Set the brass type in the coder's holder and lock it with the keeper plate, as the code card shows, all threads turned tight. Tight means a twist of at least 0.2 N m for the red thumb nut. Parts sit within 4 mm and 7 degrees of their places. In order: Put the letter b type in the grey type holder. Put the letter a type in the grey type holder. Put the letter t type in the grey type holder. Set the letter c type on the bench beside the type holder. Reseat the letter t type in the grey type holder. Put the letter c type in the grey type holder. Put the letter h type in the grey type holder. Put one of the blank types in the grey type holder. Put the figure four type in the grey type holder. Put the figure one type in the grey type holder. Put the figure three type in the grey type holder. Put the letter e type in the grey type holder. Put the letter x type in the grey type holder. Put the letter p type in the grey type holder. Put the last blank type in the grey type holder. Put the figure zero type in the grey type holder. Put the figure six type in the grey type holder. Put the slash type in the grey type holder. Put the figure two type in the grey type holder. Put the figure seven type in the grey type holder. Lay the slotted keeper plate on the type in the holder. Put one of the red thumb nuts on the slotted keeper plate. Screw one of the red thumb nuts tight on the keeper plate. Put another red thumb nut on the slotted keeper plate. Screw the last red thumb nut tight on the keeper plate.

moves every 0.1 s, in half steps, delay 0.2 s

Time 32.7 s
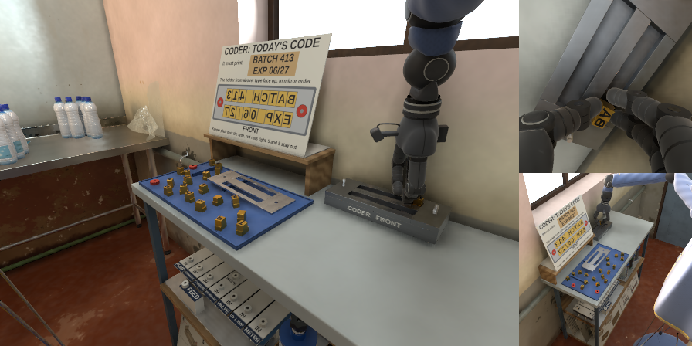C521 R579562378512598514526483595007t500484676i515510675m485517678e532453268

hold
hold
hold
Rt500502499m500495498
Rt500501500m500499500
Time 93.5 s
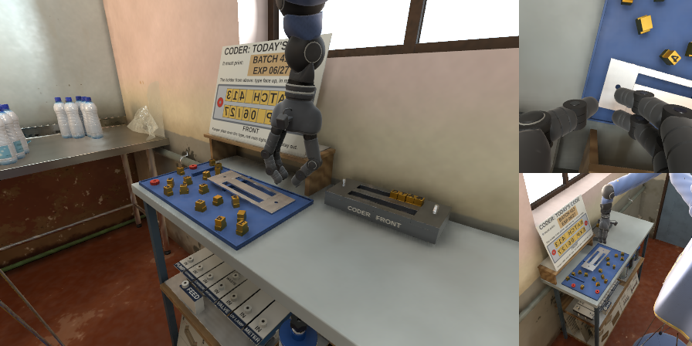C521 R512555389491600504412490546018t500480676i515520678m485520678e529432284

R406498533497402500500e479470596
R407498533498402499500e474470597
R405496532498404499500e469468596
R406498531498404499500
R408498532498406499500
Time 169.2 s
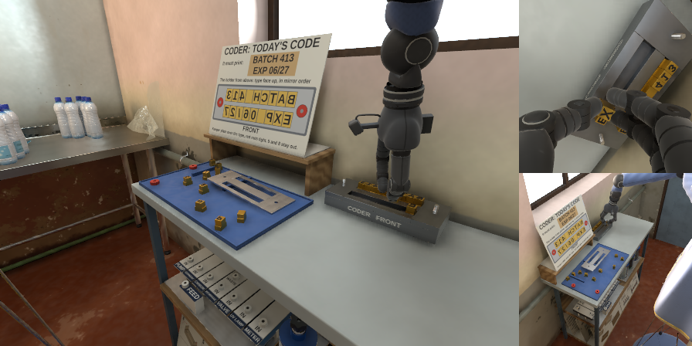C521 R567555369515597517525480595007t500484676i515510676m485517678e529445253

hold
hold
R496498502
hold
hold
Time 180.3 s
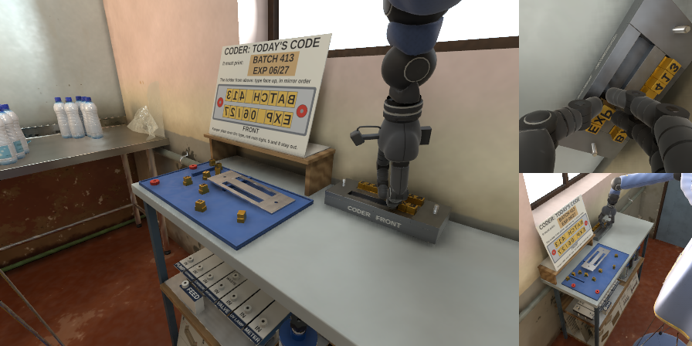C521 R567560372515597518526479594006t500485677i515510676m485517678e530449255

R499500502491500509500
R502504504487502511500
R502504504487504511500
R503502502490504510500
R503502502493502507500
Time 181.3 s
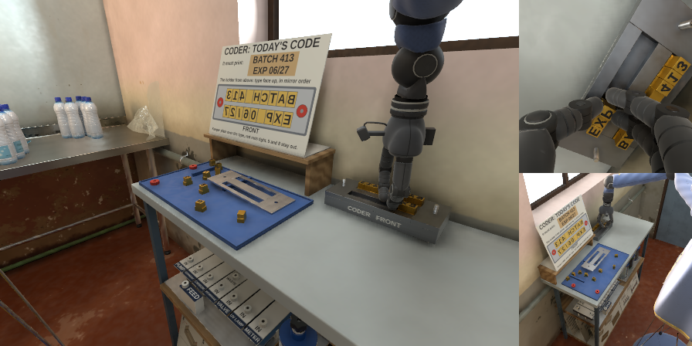C521 R568562372504600506530493595006t500486676i515509676m485518679e532448267

Rt500499500i500501500m500501500
Rt500498500i500503500m500502500
Rt500496500i500504500m500503499
Rt500495500i500505500m500503499
Rt500495501
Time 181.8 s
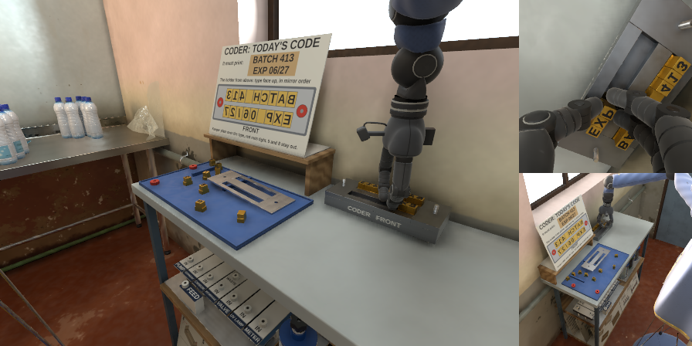C521 R568562373504600506530493595008t500485676i515510676m485520679e532448267

Rt500495501i500502500m500501500
R497496498t500495502m500499500
R496478499500496500500t500494502e498490499
R493460500500492500500e497480498
R476458502500474500500i500502501e496480492
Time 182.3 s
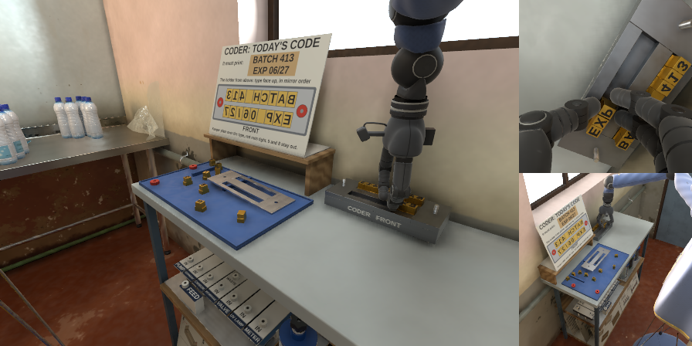C521 R568562372504600506530493595015t500481676i515515676m485522678e532448267

R454470501500454500500t500501500i500503501m500499500e497488488
R437484501500440500500t500501500i500504502e497490488
R430492504499434502500m500499500e497488490
R426496503499428502500m500499500e498492496
R425498505500422503500i500502501e498492499
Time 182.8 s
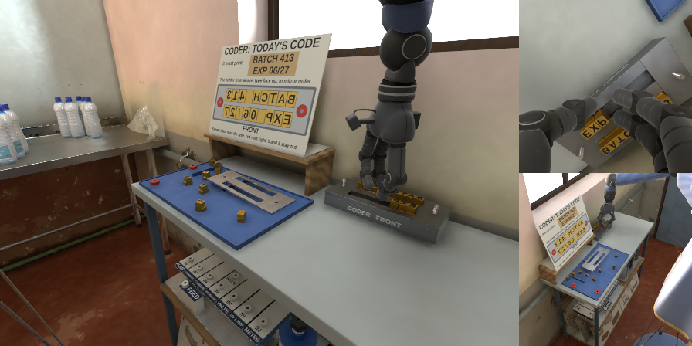C521 R558555373502600508494492599018t500479677i515518677m485521678e530442264

R423498504499418504500i500501500e499490504
R424496502498416503500i500501500e499488514
R424498502498412503500e500486517
R425498505499410502500e499482529
R424496506497408500500
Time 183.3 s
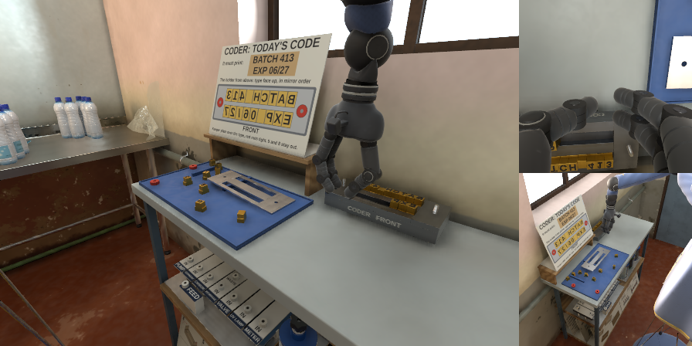C521 R539555373494600505428492569019t500479677i515519678m485520678e530438265

R423496504496406502500
R423496504496406502500
R423498504497406500500e497476545
R422498505497406500500e495470548
R423496504496408499500e494472552
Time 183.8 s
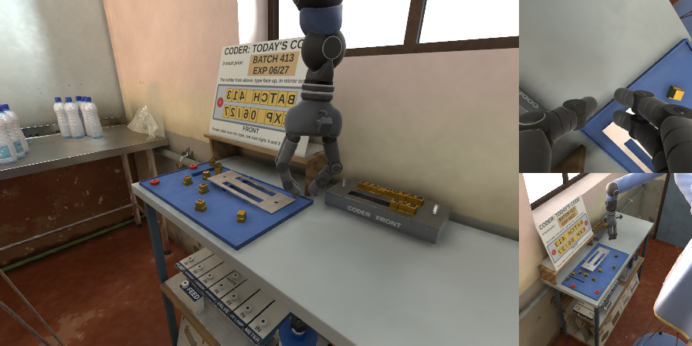C521 R519555374492600497401492491019t500479677i515520678m485520678e529433273

R426498503497410498500e495478548
R429498503498410499500e494478542
R434500502497414500500e493480544
R439500503498418499500e492484541
R446506503498422499500e495492538
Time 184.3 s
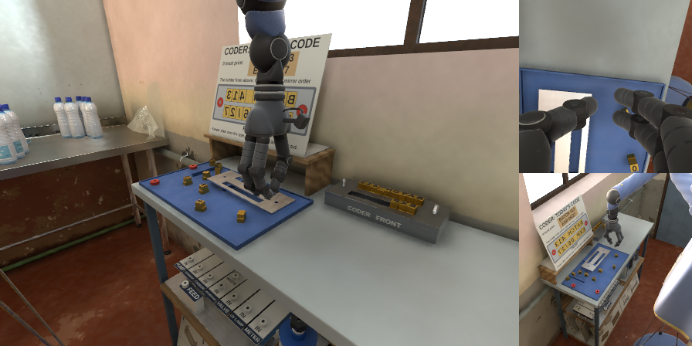C521 R500555374499600491441492420019t500479677i515520678m485520678e527425286

R454512502498426499500e496496532
R467518501498432499500e498500526
R477522501500438497500e500506520
R487522501501452498500
R493520500500468500500
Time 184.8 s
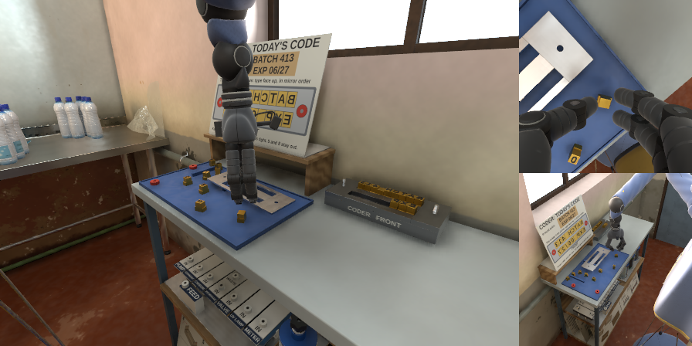C521 R489558374507599491505491401019t500479677i515520678m485520678e525421296

R496512499500484500500
hold
hold
hold
hold
R500508497
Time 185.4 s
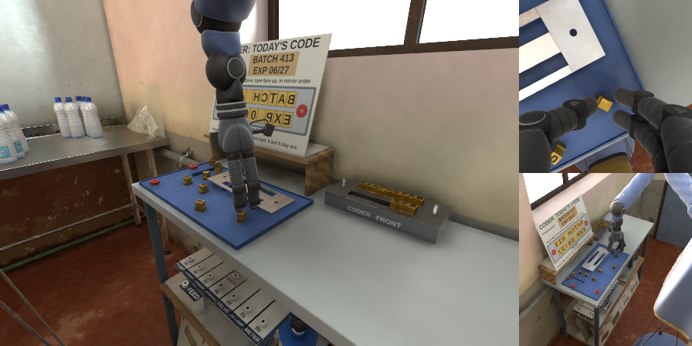C521 R488562375509599493526491404019t500479677i515520678m485520678e526423299

R501520496500502500500
R500524497
R499520502501502498500
R497514500
R497508500t500505500i500496500m500496500
R497502500i500495500m500495500
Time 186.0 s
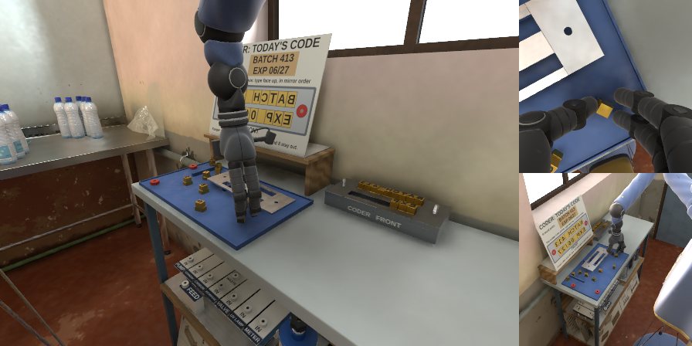C521 R489567374509599493524491403019t500479677i515520678m485520678e527427299

Rt500505500m500495500
Rt500501500i500500499m500499500
Rt500504498i500499499m500497499
Rt500507496i500497498m500495497
R498494499t500509496i500495498m500493497
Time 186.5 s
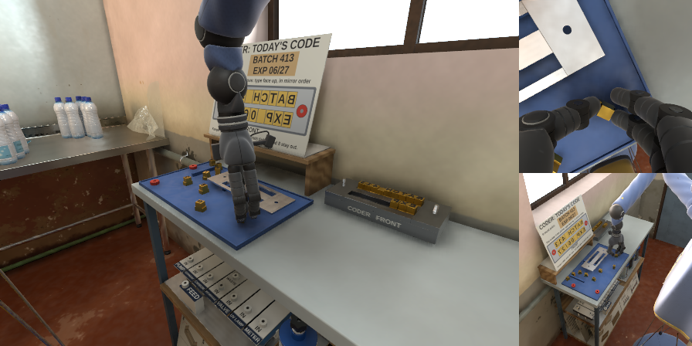C521 R489568374509599493524491403012t500482677i515516677m485518679e527428300

R498474499i500496499e495484494
R497450500500504500500m500492497e492468484
R506440502499522502500t500506498e492466477
R519444501498544503500i500499500
R540456502498560503500m500491497
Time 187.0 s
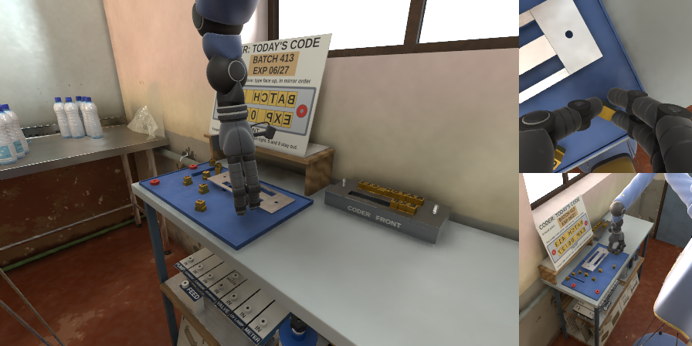C521 R489562374509599493521491403007t500485675i515511676m485518678e526424298

R558468502498568503500
R568482502496574505500e507514466
R568490502498578506500e507520466
R569494503499582504500e511528461
R570496502500586503500e512534457
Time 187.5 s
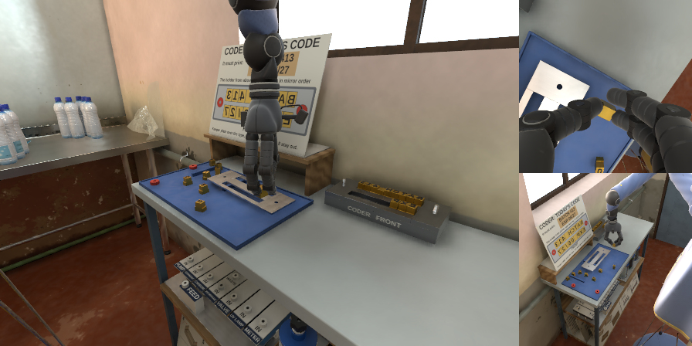C521 R502554374499599488463489408007t500485676i515511676m485518678e526422290

R570498499502590504500e511536451
R570498499504592505500e509538447
R570496499504594505500e508542444
R569496501505596504500e507542443
R569496501506596502500e504540444
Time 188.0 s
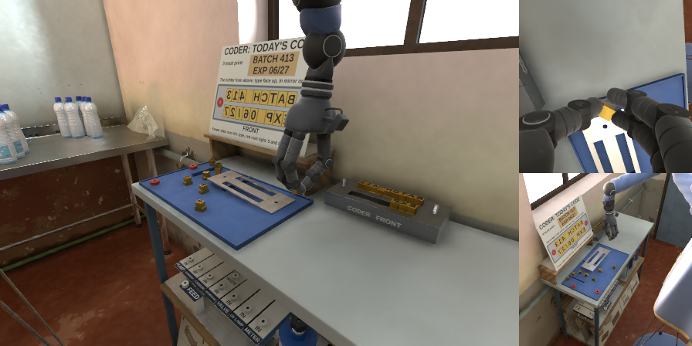C521 R522554375487599495408486464007t500485676i515511676m485518678e529429278

R568496498506596502500e502540442
R566496498506596502500e501540444
R567496499507596500500e499536450
R564496500507594497500e499534454
R562496500505590496500e499528464
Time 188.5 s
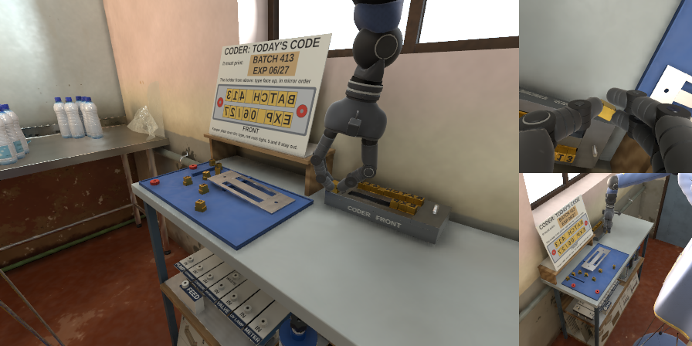C521 R539554375486599510410483540007t500485676i515511676m485518678e530439263

R556496501505586496500e499522474
R550498502505584496500e500522483
R545498503505580496500e501520491
R539500501504574495500e502512504
R530508502502566494500
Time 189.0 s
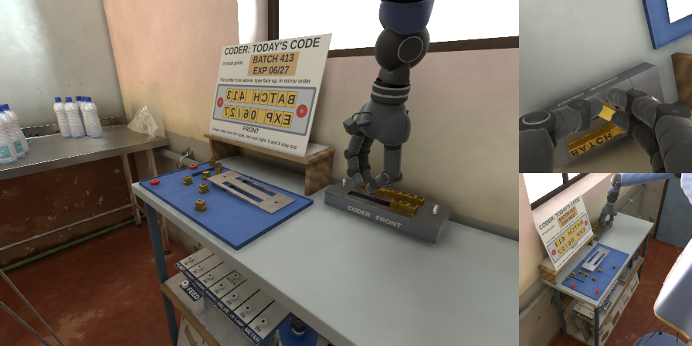C521 R555554376501598520468481593007t500485676i515511676m485518678e530445255

R520514502502558494500
R509520501501540496500
R502522501501522498500
R497516500
hold
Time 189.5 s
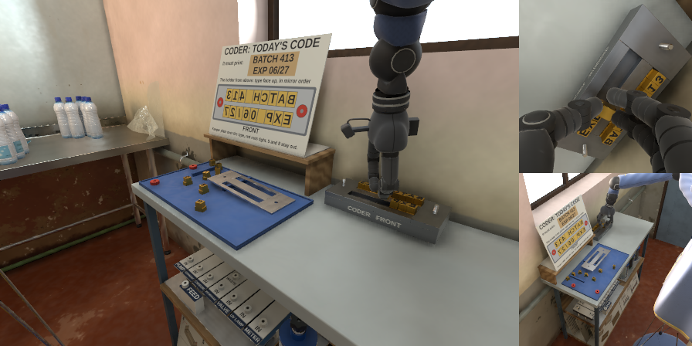C521 R564558376516597517523480595007t500485676i515511676m485518678e530448258

R497496500500500497500
hold
hold
R498498496500500503500m500490497
R499500494500502503500
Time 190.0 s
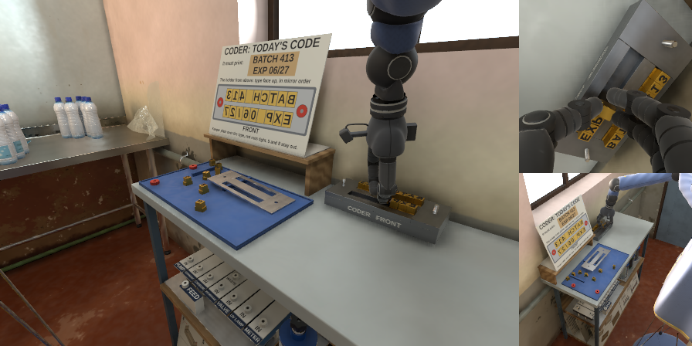C521 R564560376517597517525479594007t500485676i515511676m485518678e531450258

R501502496502502501500
R498504499
R497502498
R494500498499500502500
R497500500496500505500
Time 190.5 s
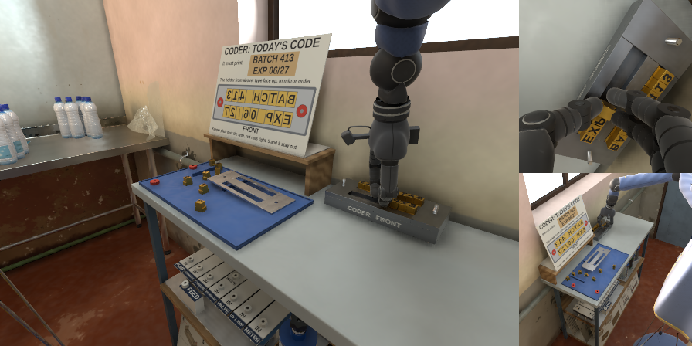C521 R564561375516597517527479594007t500485676i515511676m485518678e531451257

R499502502491500509500
R502502501487502511500e507494545
R503502502487502511500
R503502502490502510500t500504499i500499500m500489496
R502500501491504509500
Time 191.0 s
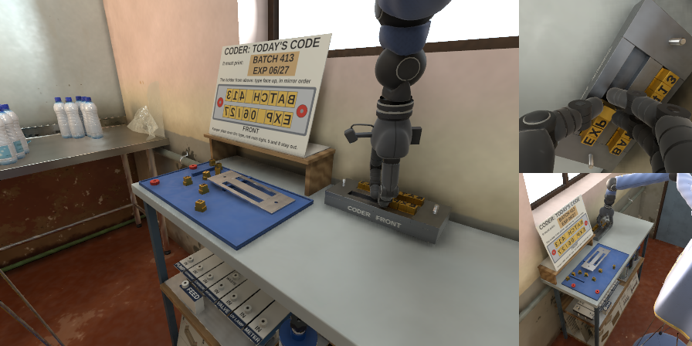C521 R565562375510599512528485595006t500486676i515511676m485518678e531450262

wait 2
R498500499
hold
Rt500503499m500491497
Rt500501500m500497499
Rt500499500i500501500m500501500
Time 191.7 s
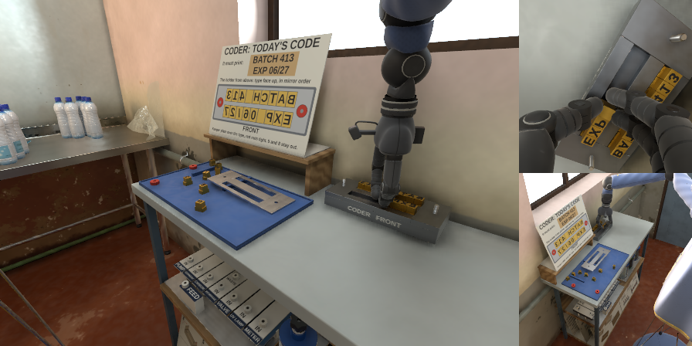C521 R565562375504600506531493595006t500485676i515510676m485518678e532449269

Rt500498500i500503500m500502500
Rt500496500i500504500m500503500
hold
hold
Rt500495501m500499500
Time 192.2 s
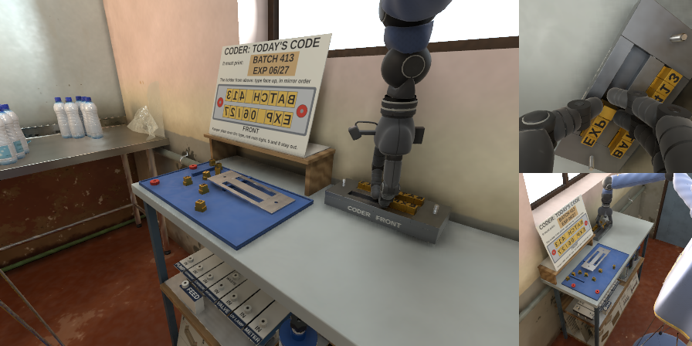C521 R565562375504600506531493595009t500485675i515512676m485521679e532449269

R497494500
R496476499500496500500t500495502e496472502
R484456501500492500500e493452500
R445454504500478500500i500504501e493460493
R403472508502462501500i500505502e495480486
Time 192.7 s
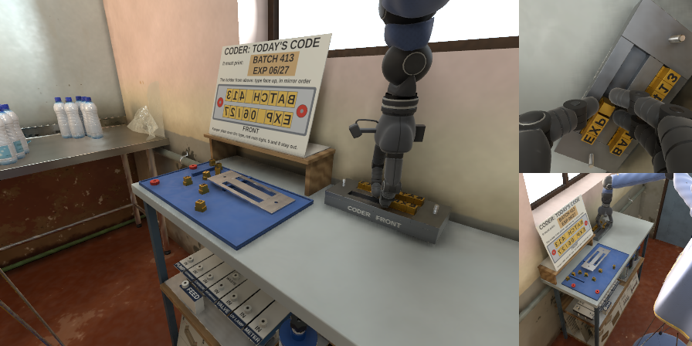C521 R565560375504600506529493595015t500480676i515514676m485521679e532447269

R377488512500452503500i500505502e497488488
R367494512500446503500
R365498513499438504500
R365498513498434506500
R365498513498432506500e501490526
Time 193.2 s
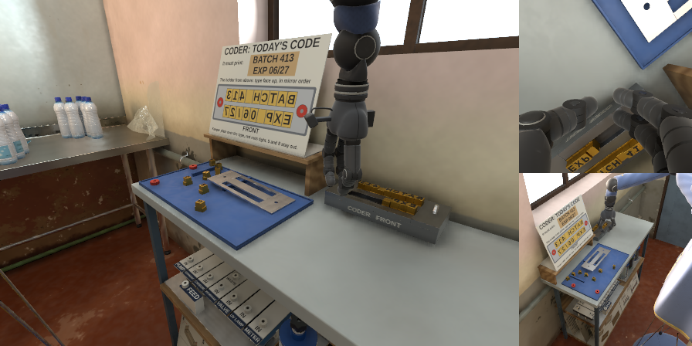C521 R538554378501600508490492599018t500479677i515519678m485521679e530439267

R363498514498430506500m500499500e501488536
R362498513498428506500e500488547
R363500514498428506500e501490553
R363498514498430503500e499486566
R363498514498432503500
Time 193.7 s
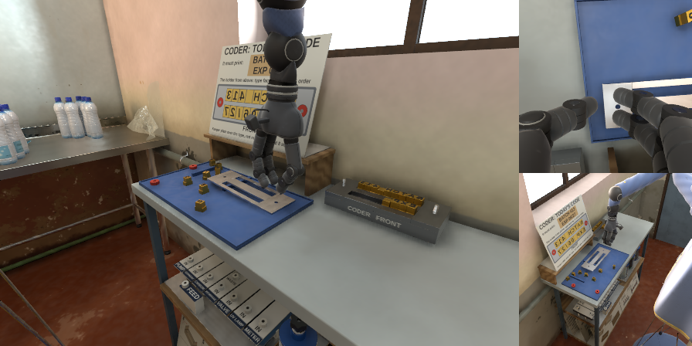C521 R502554380493600504434492574018t500479677i515519678m485520679e530436275

R369498514496434505500
R382502513495436504500
R403512511496442502500e490494585
R424522509496448502500
R454528506498460503500
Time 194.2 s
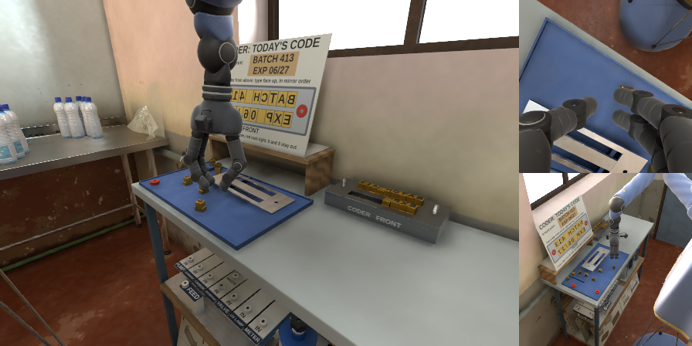C521 R470555383491600496403492523018t500479677i515519678m485520679e528432296

R479530502499474502500
R493520500499486502500
hold
hold
hold
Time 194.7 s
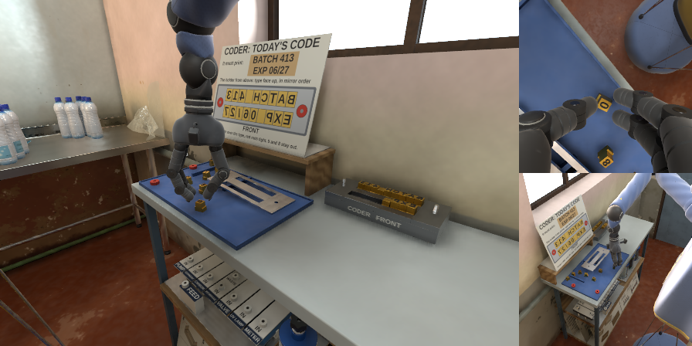C521 R462562384491599492400491497018t500479677i515519678m485520679e527434310

hold
R498510499501502498500
R498522499
R498524499502502501500
R497518500
R497512500
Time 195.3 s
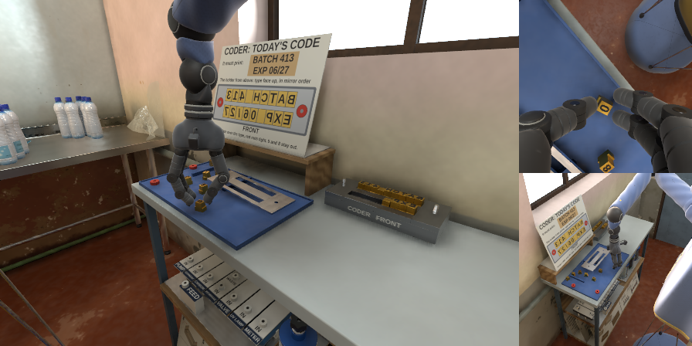C521 R462565384491599492400491498018t500479677i515519678m485520679e527436310

R497510500t500505500i500496501m500495500
Ri500496501m500494500
Rt500506500i500495500
Rt500503499i500498499m500497499
Rt500505497i500497498m500495497
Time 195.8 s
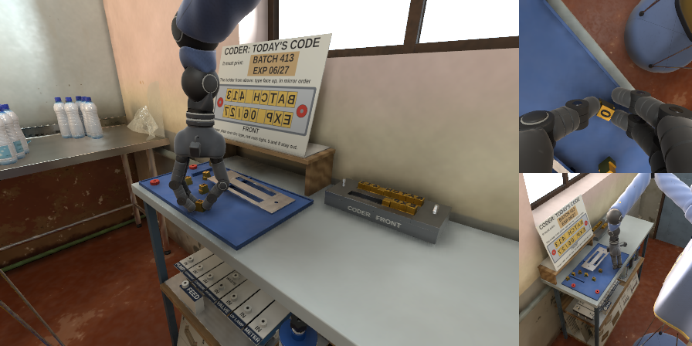C521 R462568384490599493400490498012t500482677i515516679m485517679e528439310

Rt500507496i500496497m500493496
R497494500
R497472500m500492497e495480496
R503448500500504500500t500506498i500498500m500491497e494460481
R528430498502518501500e500462446
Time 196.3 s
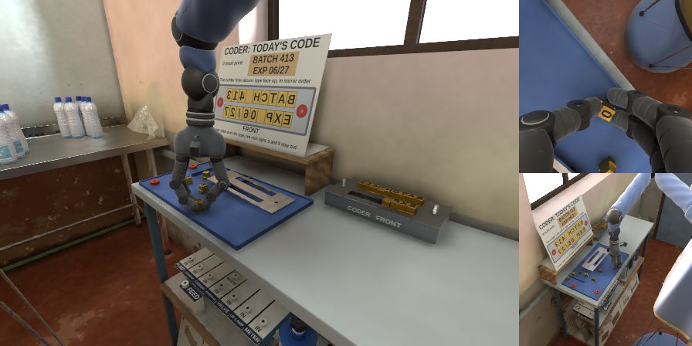C521 R462567384491599493400490498008t500484676i515511676m485517678e528439310

R561430495503536502500e507474409
R599450493506550502500
R622478492506556502500
R630494491506562502500
R630498491507566500500e505526398
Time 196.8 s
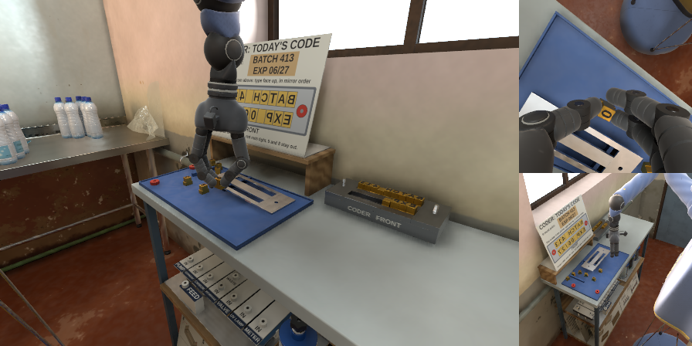C521 R474553383489599498403489521007t500484676i515510676m485517678e529431293

R629496492508570499500e500524411
R629496492508572496500e499522420
R630498491508574496500e498526432
R630498491509574494500e497528446
R629496492507572493500e498522459
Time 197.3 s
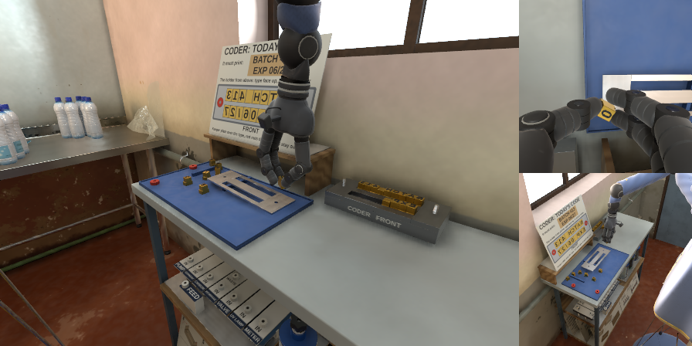C521 R513553381491599512438485577007t500484676i515510676m485517678e530437269

R626496493506570492500e499518477
R620496495506568492500e501516486
R610498496504564491500e502514497
R591506497504558491500e504516508
R570514499503550492500e505516514
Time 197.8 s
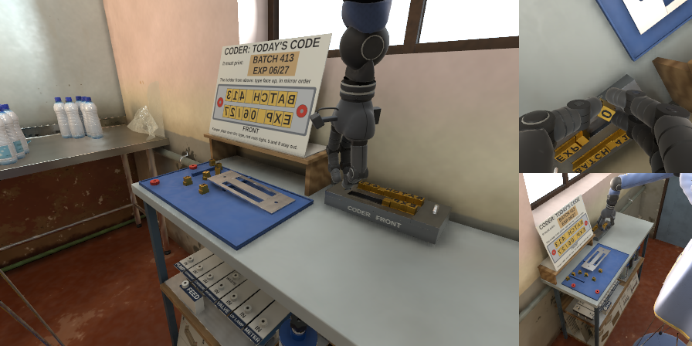C521 R547553379506598519495481598007t500484676i515510676m485517678e530442259

R537524500502532494500
R512526501501516496500
R499516502501506496500
R496504502500502497500
hold
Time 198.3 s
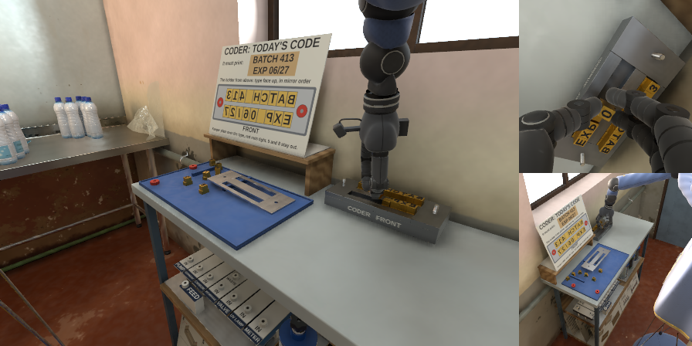C521 R561558378515597517525480595007t500484676i515510676m485517678e530445261

hold
R500500497502498501500
R504504495503498502500
R504504495503498502500
R498504499
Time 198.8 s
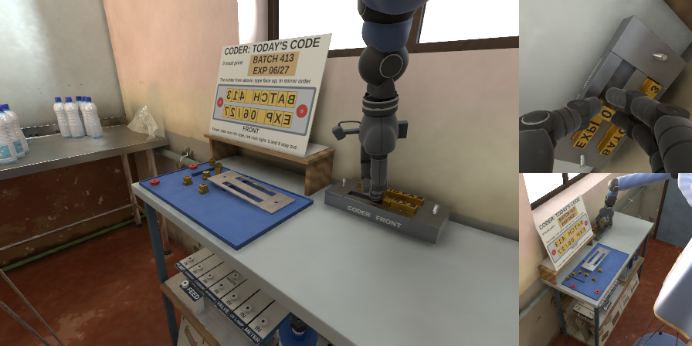C521 R561559378515597517525479595007t500484676i515510676m485517678e531446261

R496502499
R496500499499500502500
R498498499496500505500
R500500500491500509500
R503502502487502511500
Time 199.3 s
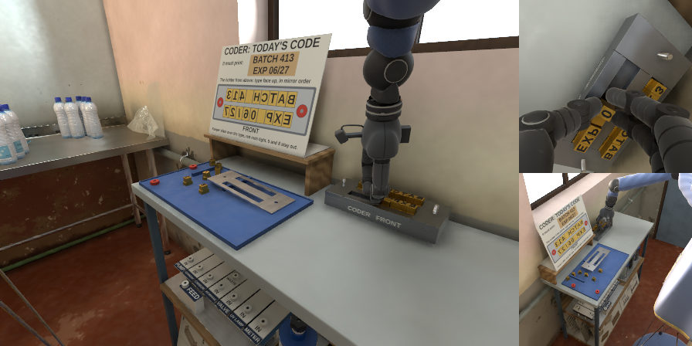C521 R561561378514597518525479595007t500484676i515510676m485517678e531447260

R501504506487504511500
R502502504490504510500
R500502503491502509500
hold
hold
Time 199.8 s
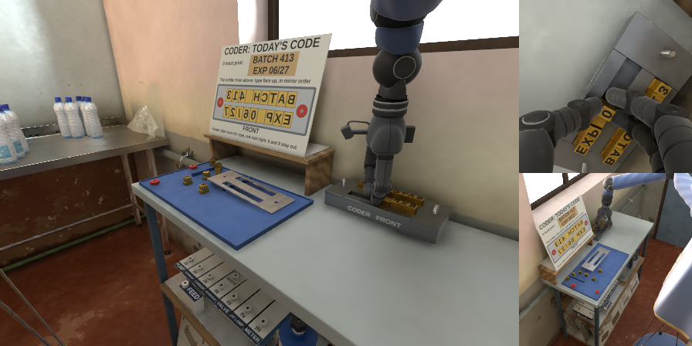C521 R562562378505599510528489595006t500485676i515510676m485517678e532446269

hold
Rt500503499m500495498
Rt500501500m500499500
Rt500498500i500502500m500501500
Rt500497500i500503500m500502500
Rt500496500i500504500m500502499
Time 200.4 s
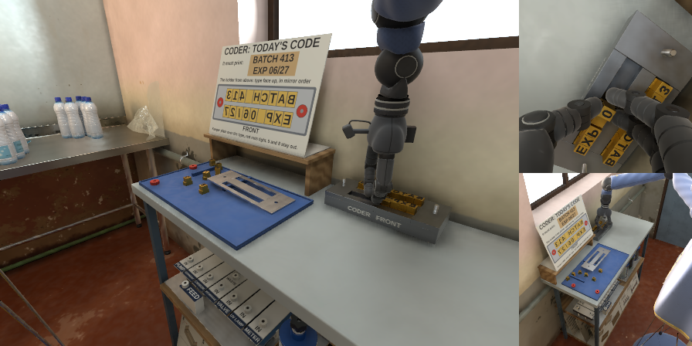C521 R562562378503600507529492596007t500485676i515510676m485518678e532446271

hold
hold
Rt500497501m500500501
R497488498t500497501m500499500e499492502
R492464497t500496501m500499500
